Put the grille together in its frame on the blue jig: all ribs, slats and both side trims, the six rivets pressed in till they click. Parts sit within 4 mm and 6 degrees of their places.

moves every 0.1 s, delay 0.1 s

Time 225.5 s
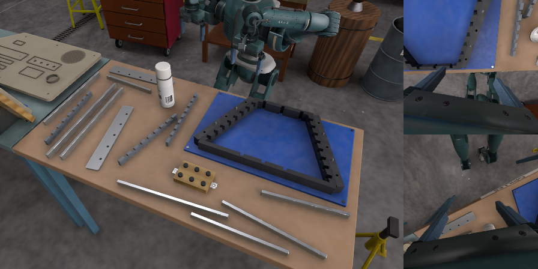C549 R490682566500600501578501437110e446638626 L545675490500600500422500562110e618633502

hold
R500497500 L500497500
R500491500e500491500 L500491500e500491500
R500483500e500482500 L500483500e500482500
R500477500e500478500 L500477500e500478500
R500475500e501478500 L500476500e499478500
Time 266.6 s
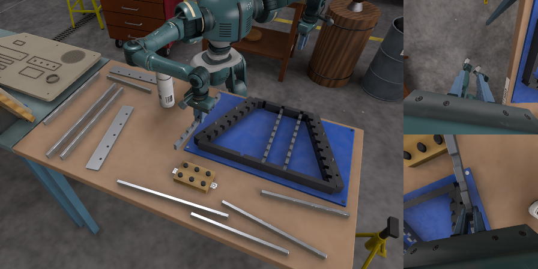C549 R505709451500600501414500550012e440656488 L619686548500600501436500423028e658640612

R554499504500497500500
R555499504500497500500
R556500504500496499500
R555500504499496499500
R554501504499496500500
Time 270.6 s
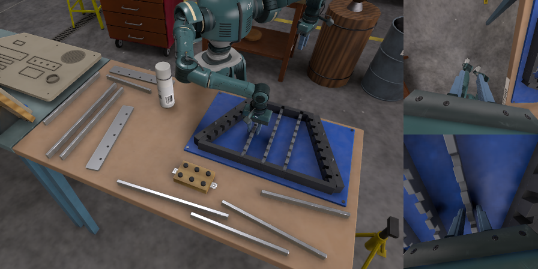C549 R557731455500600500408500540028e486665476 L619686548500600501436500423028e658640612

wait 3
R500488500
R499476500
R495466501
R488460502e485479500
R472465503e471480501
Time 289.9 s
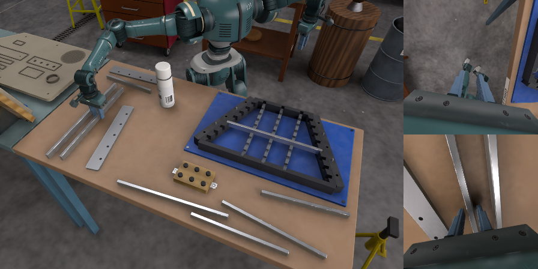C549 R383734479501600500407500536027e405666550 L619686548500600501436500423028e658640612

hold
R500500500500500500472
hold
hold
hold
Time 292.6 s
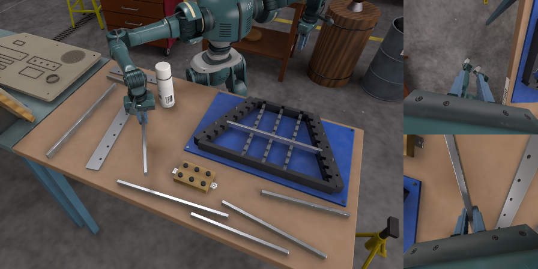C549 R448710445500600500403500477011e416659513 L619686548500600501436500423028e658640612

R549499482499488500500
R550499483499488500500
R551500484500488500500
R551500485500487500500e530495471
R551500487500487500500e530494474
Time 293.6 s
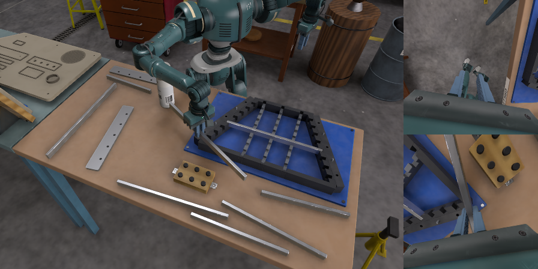C549 R505709431500600500424500435011e450657483 L619686548500600501436500423028e658640612

R552499495500487500500
R553499496499488499500
R553500496499488499500
R553500496500488500500
R552500496500488500500
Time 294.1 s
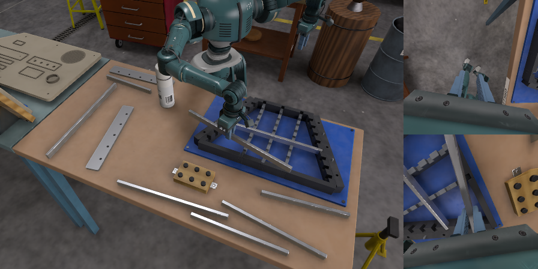C549 R534709429500600501442501419011e476657476 L619686548500600501436500423028e658640611

R552501496499488500500
R549505496499489500500
R544509497499490500500
R530513498499493500500
R516515498500496500500
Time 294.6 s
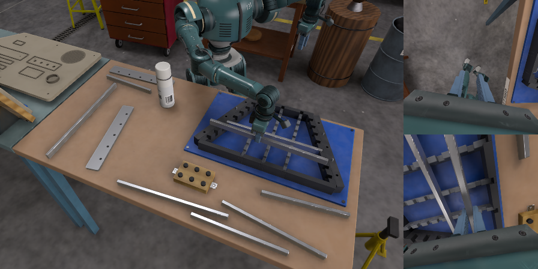C549 R559713428500600500459500409011e504659479 L619686548500600501436500423028e658640611

R506510498500498499500
R502503500
hold
hold
hold
hold
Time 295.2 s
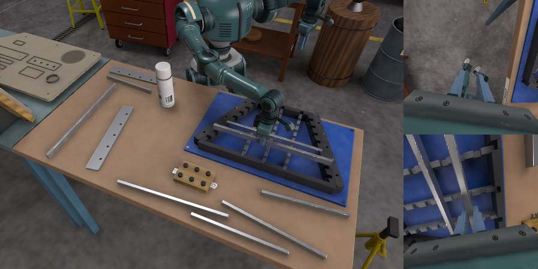C549 R561716427500600500460500408011e507660480 L619686548500600501436500423028e658640612

R501506499
R501512498
R501512499
R500508500500501500500
R498505501500500500500
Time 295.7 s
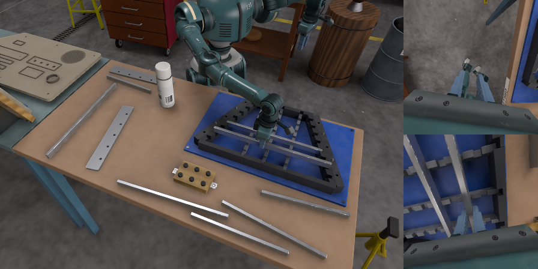C549 R561720427500600500460500408011e508662480 L619686548500600501436500423028e658640612

R497502501
R499502500
R500503500500501500500
R501505500
R501507500500500500500
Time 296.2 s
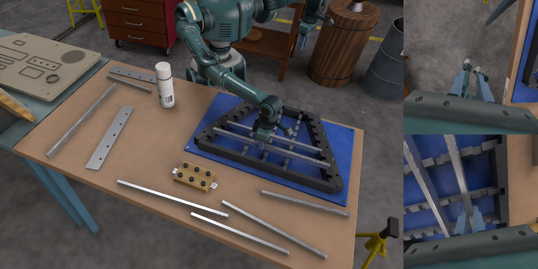C549 R561722427500600500460500408011e507663480 L619686548500600501436500423028e658640612

R500510500
R500511500
R500508500
hold
hold
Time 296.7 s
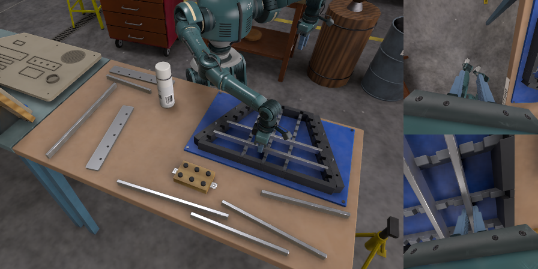C549 R561726427500600500460500408011e508665481 L619686548500600501436500423028e658640612

R500500500500500500512
hold
hold
hold
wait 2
R500488500
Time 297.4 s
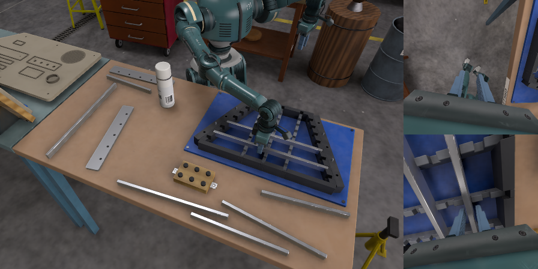C549 R561726427500600500460500408023e508665481 L619686548500600501436500423028e658640612

R498476500
R490467503500502500500
R479466507499505499504
R464475511499509499500
R453487516500511499500e435491493
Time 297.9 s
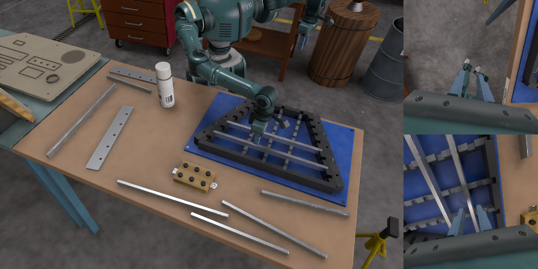C549 R552711430501600499453499412027e491658476 L619686548500600501436500423028e658640612

R449495517500512499500e434493500
R448500518499512499500
R448501518499512499500
R448501517500513499500
R448501517500513499500
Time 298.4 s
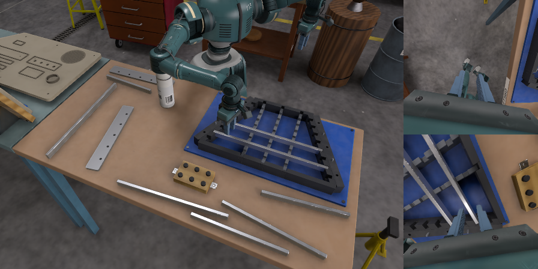C549 R523710439503600496434499425027e457656480 L619686548500600501436500423028e658641612

R447501517499513499500
R448500517499512499500
R448500518500512499500
R448501518500512499500
R448501517499512500500
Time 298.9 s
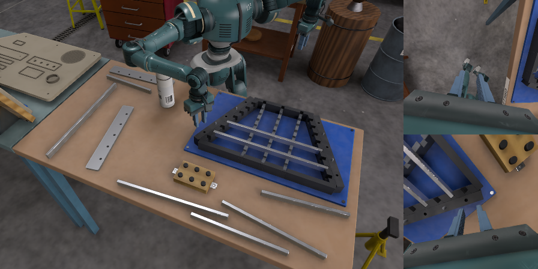C549 R494710449504600493418500443027e430658496 L619686548500600501436500423028e658641612

R447500517499513500500
R448500517499513499500
R448501517499512499500
R447501518499512500500
R448500518499512500500
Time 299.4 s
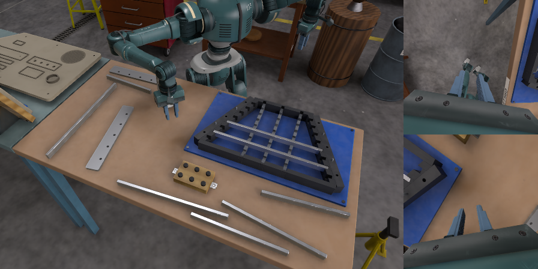C549 R465710458504599490407500464027e412660519 L619686548500600501436500423028e658641612

R448500517499512500500
R448500517499512500500
R448500517499512500500e490504543
R447500518499512500500e493505541
R447501518499512500500e496506538
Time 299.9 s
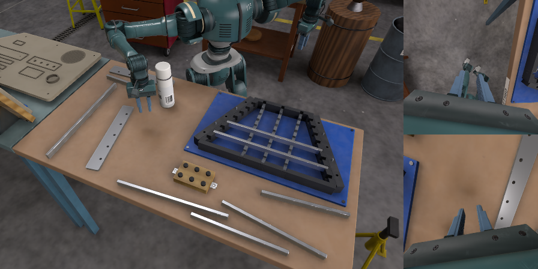C549 R436710468502599487401500486027e405662544 L619686548500600501436500423028e658640611

R448501517499512500500
R448500517498513501500
R448500518498513501500
R448500518499512500500e502505524
R448500518499512500500
